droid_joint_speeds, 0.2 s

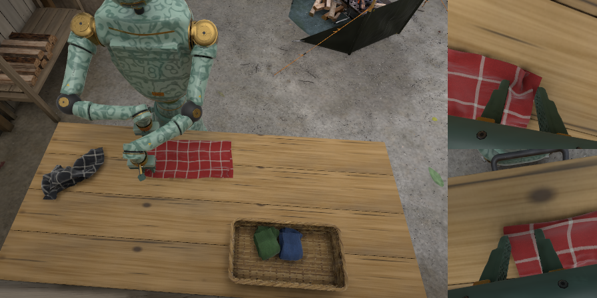R joints 69 17 -95 108 92 -105 121, 369 -18 815, 0 0 -100, -9 100 0, 34. L joints 57 -4 -52 61 79 -124 -86, 537 0 820, -5 1 -100, 8 -100 -2, 37. Torso joints 329. Base. Camera 988 364 1900, -48 -2 -88, -6 100 1

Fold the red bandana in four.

[-0.09, 0.01, -0.01, -0.08, -0.13, 0.08, -0.10, 0.69, -0.02, -0.04, -0.06, -0.13, -0.17, 0.18, -0.11, 0.67, 0.000, 0.000, 0.000, 0.00]
